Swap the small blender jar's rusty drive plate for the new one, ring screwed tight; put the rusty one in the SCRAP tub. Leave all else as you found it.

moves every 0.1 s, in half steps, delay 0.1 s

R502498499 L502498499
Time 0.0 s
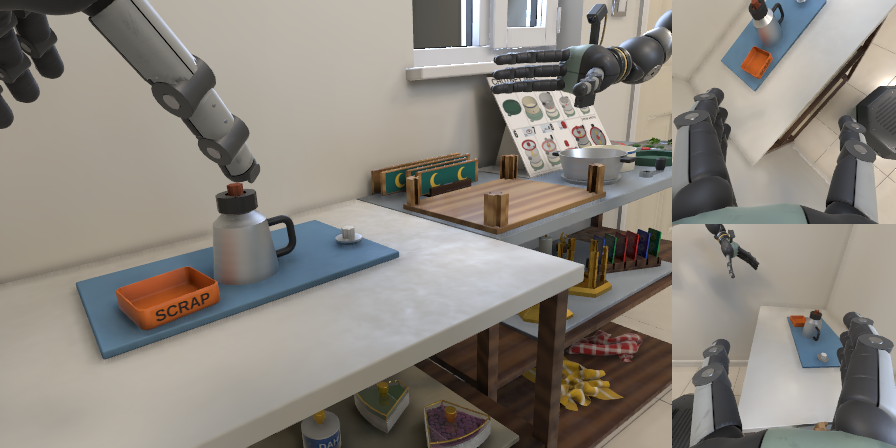C517 R577509434411507454454483587126t500425645i523574647m500574647r477574647e689515409 L470504319495573568589534471126t500576645i523426647m500426647r477426647e516469210

B505500505
B516499517
B531499532
B542499543
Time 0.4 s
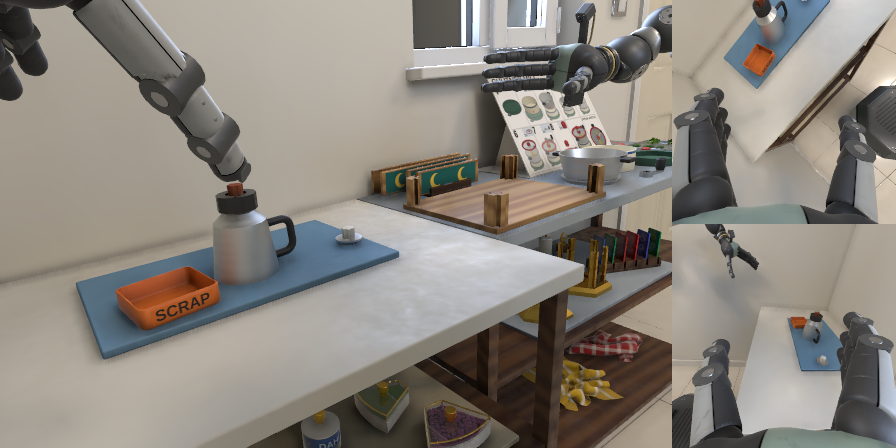C517 R568508437414507450450483585126t500425645i523574647m500574647r477574647e681515419 L467504317491573568591534475126t500576645i523426647m500426647r477426647e517469212

B547499548
L500500503 B547499548
B538499539
B525500527
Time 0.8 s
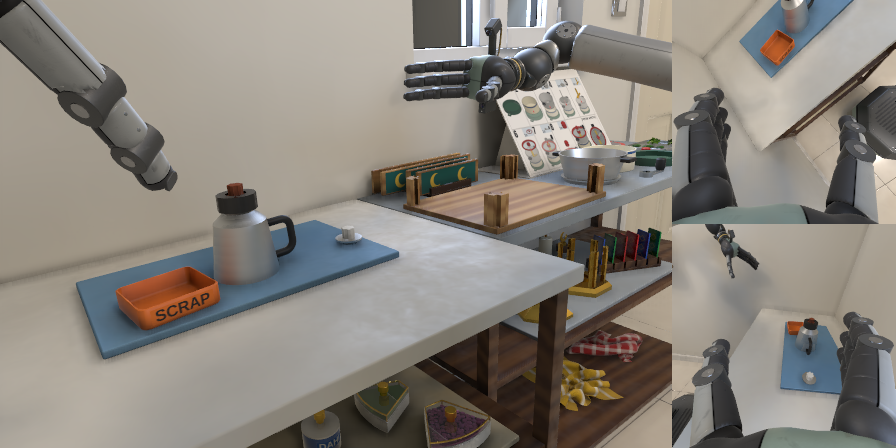C517 R539509448422507438438484577126t500425645i523574647m500574647r477574647e654515445 L456505316482574565593533488126t500576645i523426647m500426647r477426647e522469216

B509500511
hold
hold
hold
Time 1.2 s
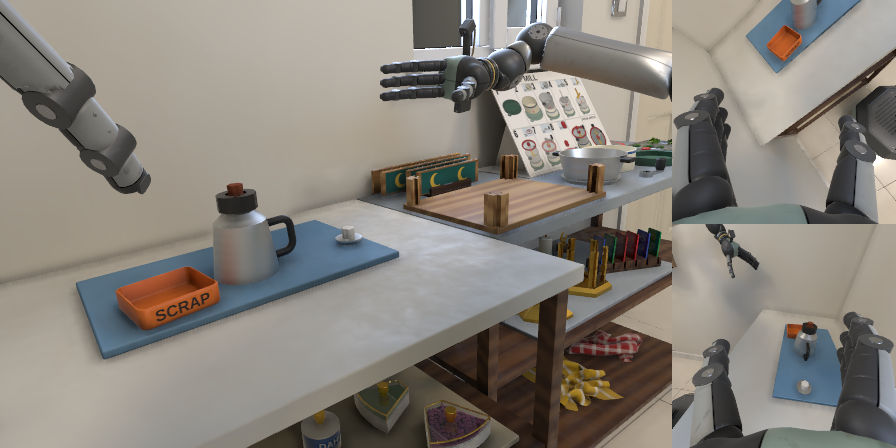C517 R537508447423507437437483576126t500425645i523574647m500574647r477574647e651515447 L456504313480573565594534490126t500576645i523426647m500426647r477426647e523469216

hold
hold
hold
hold
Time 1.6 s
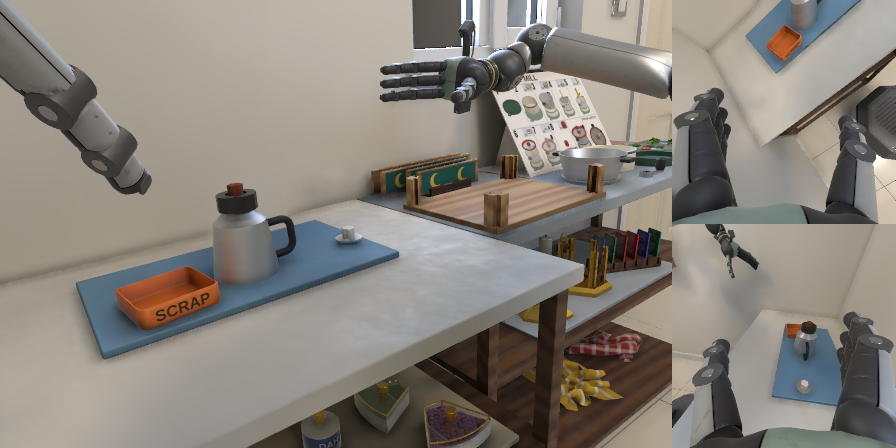C517 R536509448423507437437483576126t500425645i523574647m500574647r477574647e651515447 L455504314481574565594533490126t500576645i523426647m500426647r477426647e522469216

hold
hold
R494502499t500501500i500499500m500499500r500499500 L502498512t500498500i500502500m500502500r500502500
R485508497500500497500t500505500i500495500m500495500r500495500 L503498529t500495500i500505500m500505500r500505500
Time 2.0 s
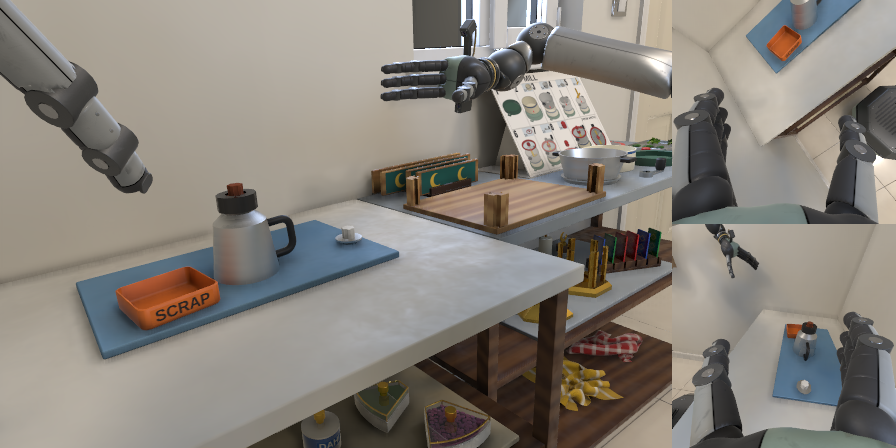C517 R535509448423507437437483576126t500425645i523573647m500573647r477573647e650515447 L456504315481573565594534490126t500575645i523426647m500426647r477426647e522469217

R471516496502500493500t500508500i500492500m500492500r500492500 L503496554t500492500i500508500m500508500r500508500
R459524495504502489500t500510500i500490500m500490500r500490500 L505496579t500490500i500510500m500510500r500510500
R445534496507504484500t500510500i500490500m500490500r500490500 L505500597t500490500i500511500m500511500r500511500
R437542496509504480500t500508500i500489500m500489500r500489500 L506502607t500491500i500511500m500511500r500511500
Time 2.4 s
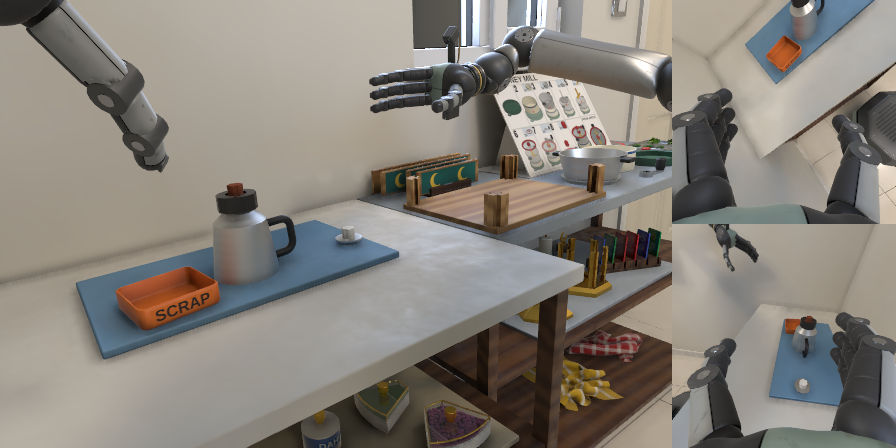C517 R528513447423513438436486576112t500434646i523564647m500564647r477564647e646514448 L456504328481574565594533490112t500566645i523436647m500436647r477436647e513468220

R432548497511504475500t500507499i500489499m500489499r500489499 L507502611498504504500t500493500i500511500m500511500r500511500
R436552498511506473500t500506499i500489499m500489499r500489499 L508502607492510509500t500494500i500511500m500511500r500511500
R442550499511508473500t500506500i500490500m500490500r500490500 L509504599477526522500t500494500i500511500m500511500r500511500
R450548500512508474500t500507499i500489500m500489500r500489500 L510504588463542533500t500493500i500504500m500504500r500504500
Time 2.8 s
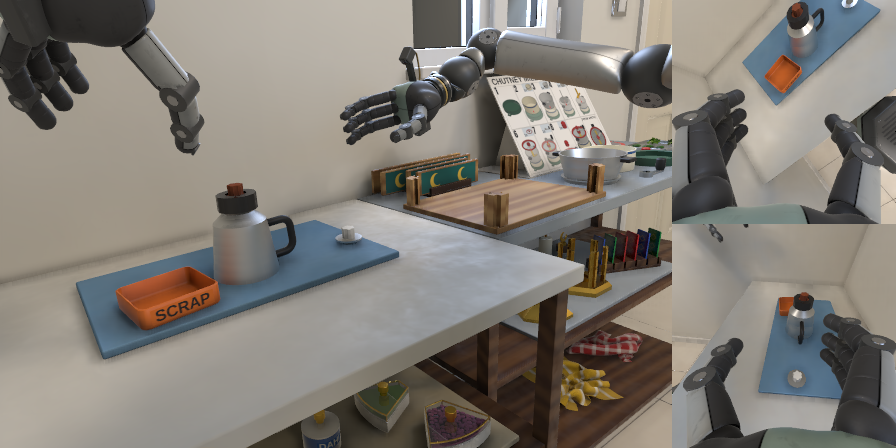C517 R512526447426535443437493577089t500443645i523549646m500549646r477549646e629509451 L458505354481578560589540477089t500557646i523451647m500451647r477451647e483466240

R463538499510506481500t500508499i500489500m500489500r500489500 L508500563466540531500t500492499i500504500m500504500r500504500
R480520498505504491500t500510500i500488500m500488500r500488500 L508498535478524518500t500491499
R493510495503502495500t500510500i500488500m500488500r500488500 L507498518486516511500t500498500i500503500m500503500r500503500e473494549
R496506495503502495500t500510500i500495500m500495500r500495500 L506498511489512509500t500487499i500510499m500510499r500510499e486482533
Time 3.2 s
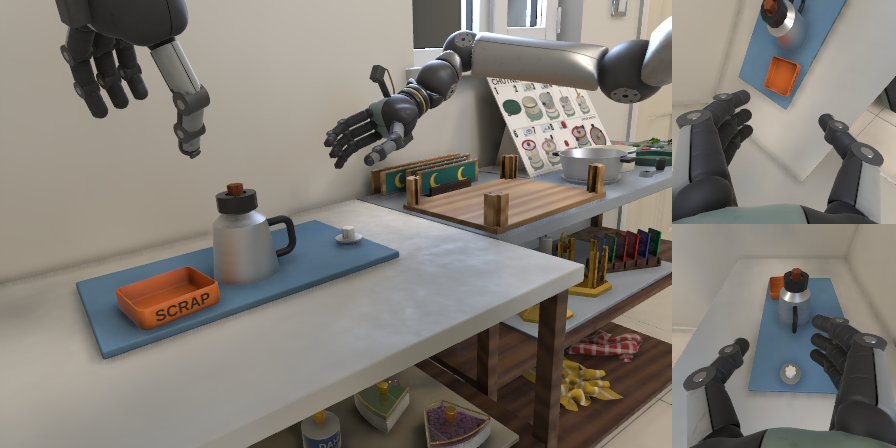C517 R506533447428545447439496579066t500452645i523536647m500536647r477536647e623507451 L458506363480585549574546451077t500550645i523455647m500455647r477455647e469467259

R493508498503502495500t500510500i500495500m500495500r500495500 L505498512489512509500t500499500i500501500m500501500r500501500e487474529
R490512500503502495500t500510500i500496500m500496500r500496500 L502500514489512509500e489472530
R490510500502502496500t500511500 L503500516489512509500t500501500e489474530
R493510498502502496500t500504500 L504498515489512506500e490472529
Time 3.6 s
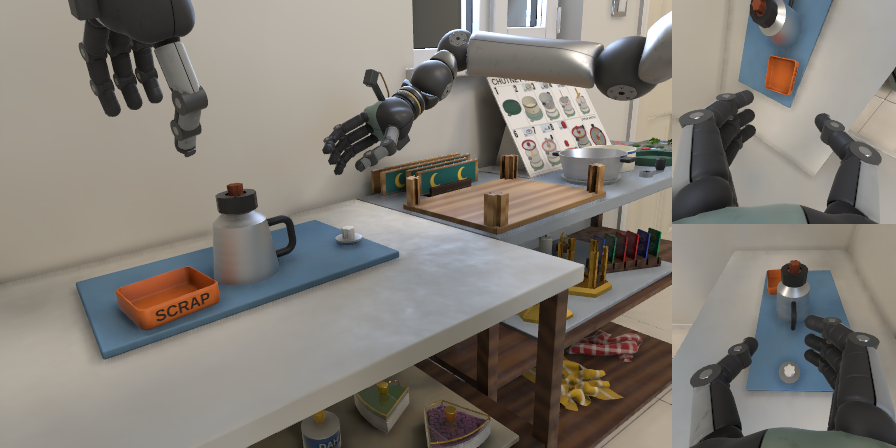C517 R503536447430549448440497580050t500463645i523531647m500531647r477531647e620506450 L458507366479587544565546440073t500547645i523457647m500457647r477457647e467461265

R493510498502502496500t500515497i500491498m500491498r500491498 L503498513489512506500e491472530
R492510496502502496500t500502500i500499500m500499500r500499500 L503498513489512509500e491472530
R489514496503502495500t500504500i500499500m500499500r500499500 L505500519486516511500e489470540
R474530493505504488500t500498501i500504501m500504501r500504501 L508502540474538522500e490434573
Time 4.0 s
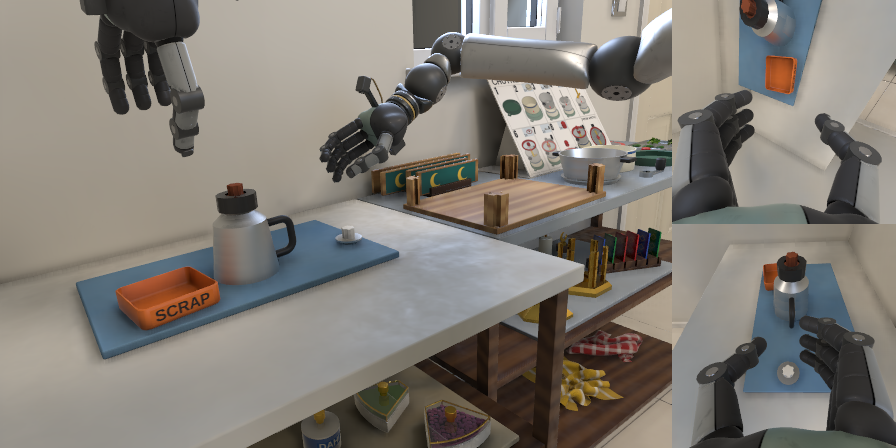C517 R501538446430552450440498580039t500470644i523527646m500527646r477527646e618506450 L458507369478589540558545432073t500546645i523456647m500456647r477456647e466457269

R457550489509508482500 L508506563460562530500e498396608
R456552485509508482500 L506506573457578536500e518378615
R466540484507506489500 L506508570458582534500e528398606
R479522484505502493500 L507506565466584531500e524436595
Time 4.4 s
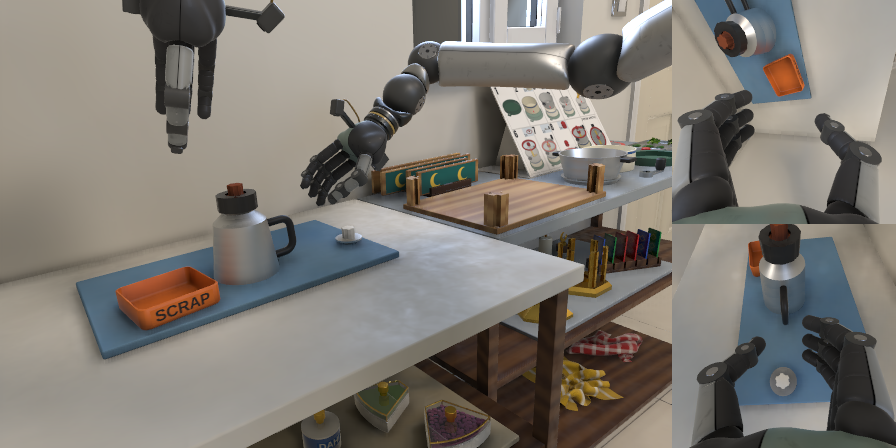C517 R492550444435562456444500583043t500469645i523529647m500529647r477529647e607505447 L459509384472593525499525403073t500546645i523456647m500456647r477456647e468432295

R489512486 L508510566469590526500e515468584
R495504494502502499500 L507516567471592519500e507492575
L505518569472592513500e505504571
L503518573471594506500e510504578
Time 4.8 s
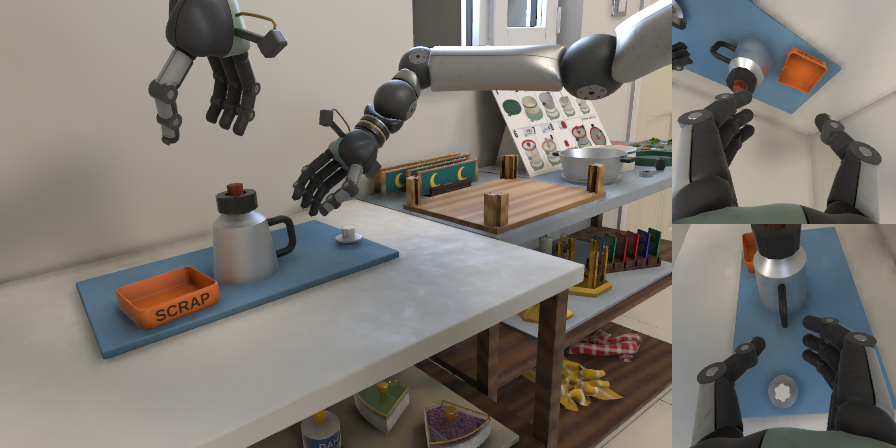C517 R490552442436564458445500583043t500469645i523530647m500530647r477530647e604504446 L460512397473594523441503419073t500546645i523456647m500456647r477456647e471427307

L506520573470592499500e520500590
L506526576469592494500e531502609
L506530573470588491500e541512625
L504540567470582489500e543538633
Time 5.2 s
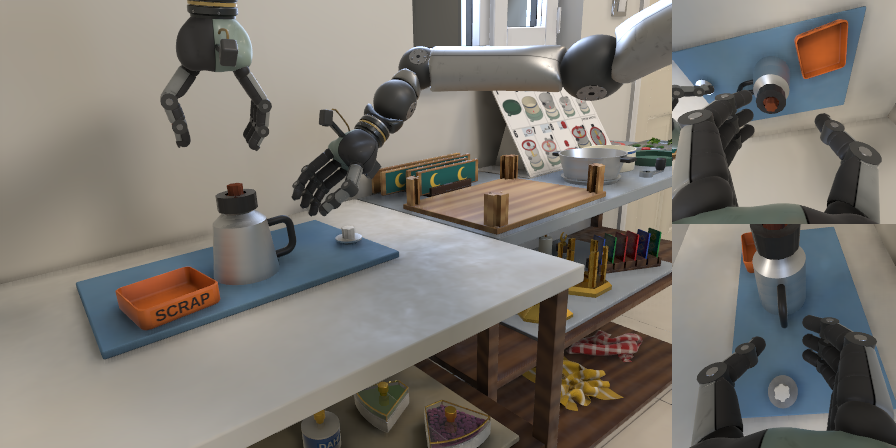C517 R490552442436564458445500583043t500469645i523530647m500530647r477530647e604504446 L461519415491599512401493485073t500546645i523456647m500456647r477456647e478428334

L503546557475570489500e548552627
L504540536485548492500e536548587
L503526516493528498500e518538550
L502512499497512500500
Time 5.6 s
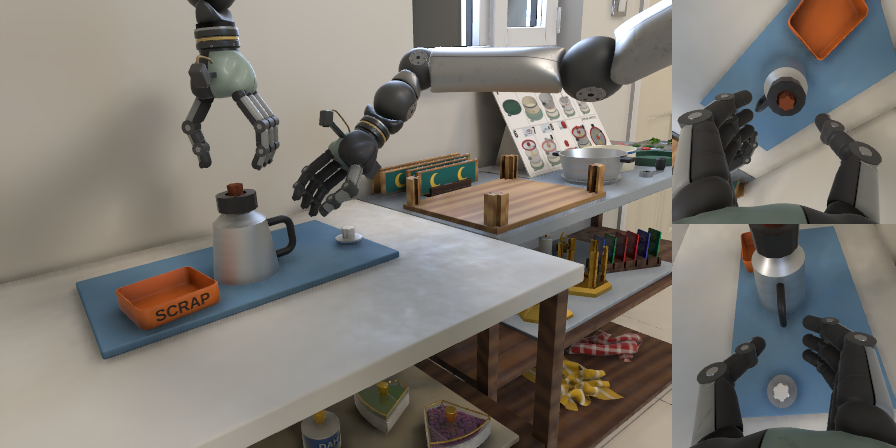C517 R490552443436564458445500583043t500469645i523530647m500530647r477530647e605505446 L462528424500600500403500524073t500546645i523456647m500456647r477456647e485437352

L502502496500504500500
L500498497
hold
hold
hold
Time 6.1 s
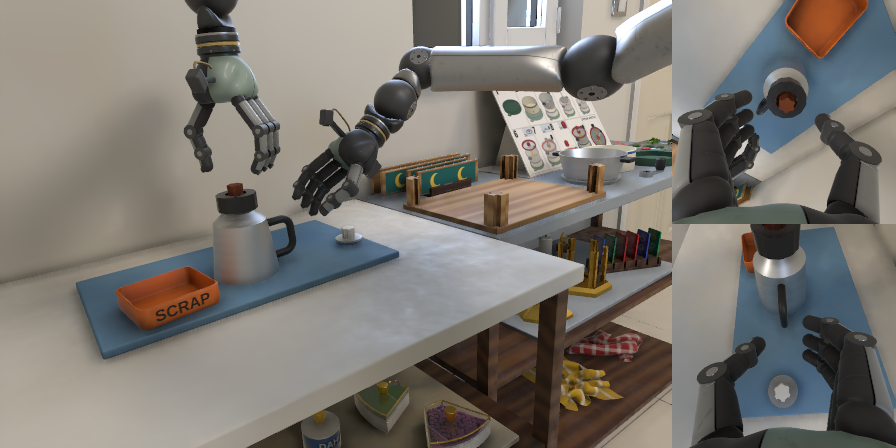C517 R490552442436564458445500583043t500469645i523530647m500530647r477530647e605505446 L462528424500600500403500526073t500546645i523456647m500456647r477456647e485438353

R503496497 L502498496
L503496495
R503496497
hold
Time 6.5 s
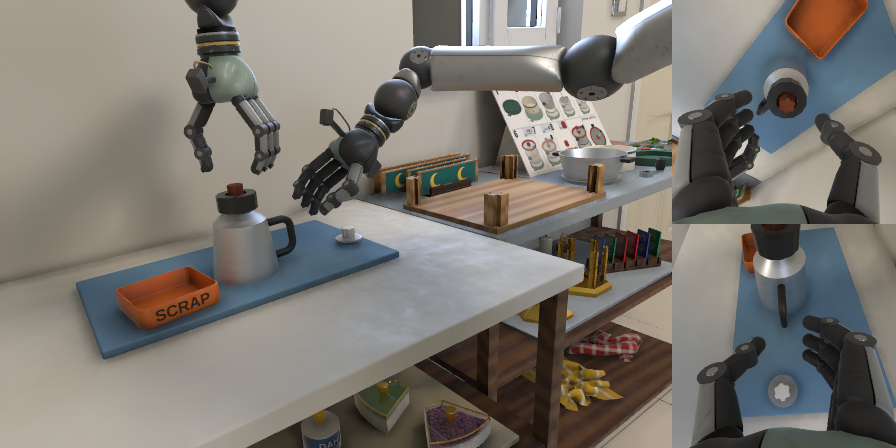C517 R490551442436564458445500583043t500469645i523530647m500530647r477530647e605505446 L462528423500600500403500526073t500546645i523456647m500456647r477456647e484437352

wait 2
R494506492t500503500i500497500m500497500r500497500 L500506497
R486514486500498500500t500505500i500495500m500495500r500495500 L499516496
R478522482 L496528495
R471526480t500505500i500496500m500496500r500496500 L497538497499500498500
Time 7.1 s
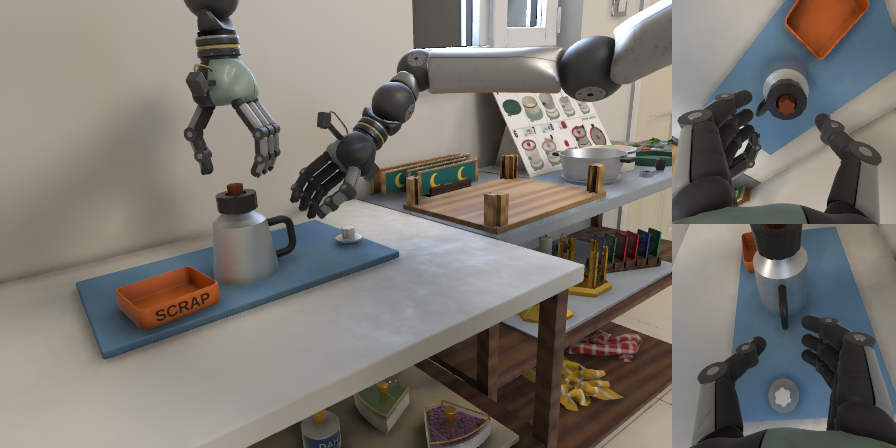C517 R487553441437564457444500583037t500471645i523526647m500526647r477526647e601505444 L461531423500600500403500525073t500546645i523456647m500456647r477456647e483439352

R470530476t500508498i500496499m500496499r500496499 L499542498
R472528476t500501500i500499500m500499500r500499500 L499538498t500498500i500501500m500501500r500501500
R479524481t500503500i500497500m500497500r500497500 L500530497t500495500i500505500m500505500r500505500
R486516486t500503501i500496501m500496501r500496501 L503520497t500491500i500508500m500508500r500508500
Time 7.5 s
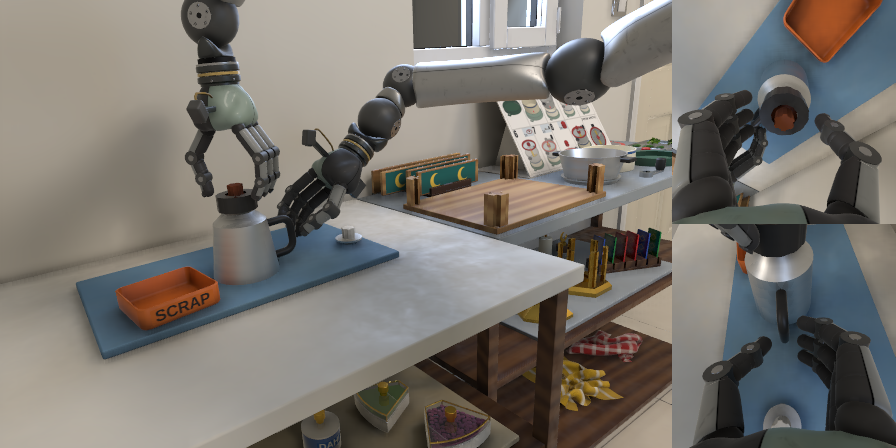C517 R481560436437564457444501583029t500476644i523523646m500523646r477523646e595506440 L460540423501600499403501525072t500546645i523456647m500456647r477456647e482445354

R494506492i500496500m500496500r500496500 L503508497t500489500i500511500m500511500r500511500
Rt500504500i500495500m500495500r500495500 L503500497t500488500i500512500m500512500r500512500
Rt500505500i500495500m500495500r500495500 Lt500488500i500512500m500508500r500512500
Rt500507498i500496499m500496499r500496499 Lt500499500i500500499m500501500r500500499
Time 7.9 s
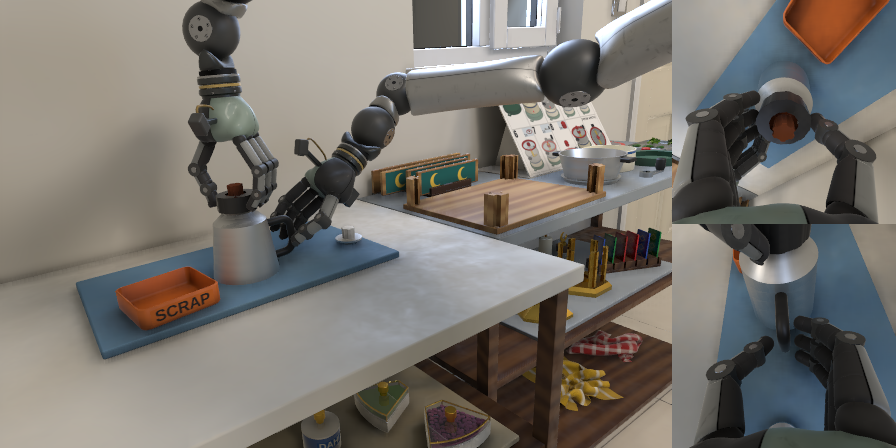C517 R479562435437564457444500583021t500480645i523519647m500519647r477519647e593506439 L461542423501600499403501526056t500537645i523468647m500464647r477468647e482445354

Rt500518493i500491497m500491497r500491497 Lt500487497i500503499m500508498r500503499
Rt500501500i500499500m500499500r500499500 Lt500474492i500509497m500515496r500509497
Rt500506498i500496499m500496499r500496499 L504500499500498500500t500465487i500515496m500521495r500515496
Rt500507497i500497499m500494498r500497499 L504498499500490500500t500467488m500522495r500515496
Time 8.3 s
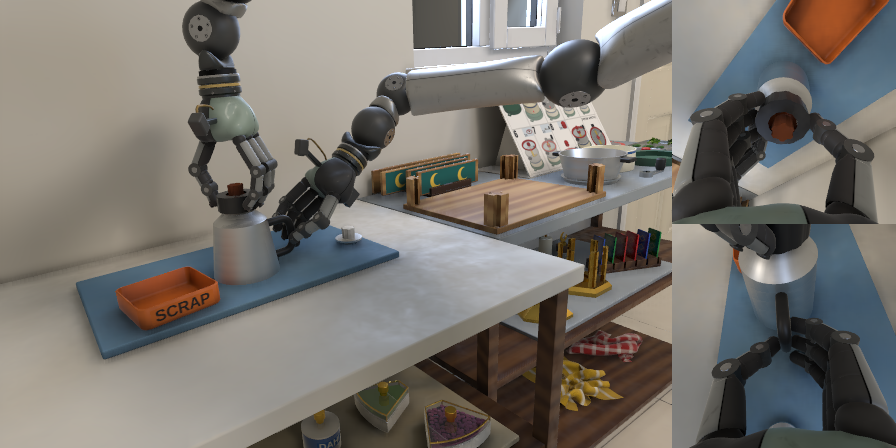C517 R479562435437564457444500583010t500487643i523513645m500515646r477513645e594506439 L460542423501600499403501525054t500534645i523471646m500463647r477471646e482445354

Rt500507497m500494498 L503498497500480500500t500466488i500516496m500525495r500517496
R503498497500498500500t500504499i500498500m500494498r500498500 L502498499500466500500t500467488
Rt500501500i500500501m500495499r500500501 L502498499500452500500m500525494
Rt500499501i500501501m500496499r500501501 L503498497498436501500
